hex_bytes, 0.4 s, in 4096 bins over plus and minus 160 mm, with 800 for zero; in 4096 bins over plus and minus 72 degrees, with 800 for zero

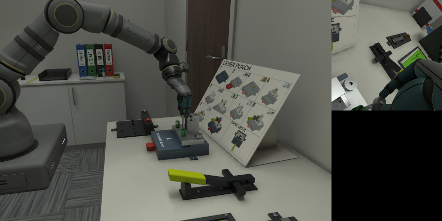R 53 248 739, 0 100 1, 43 1 -90, 4, tips 13 28 104, 13 51 105, 6 38 53. Base. Camera 385, 0 31 95, 100 1 0

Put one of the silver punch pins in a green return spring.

8097F28E27DC7DC802FFF811809805800800800800800800800800800
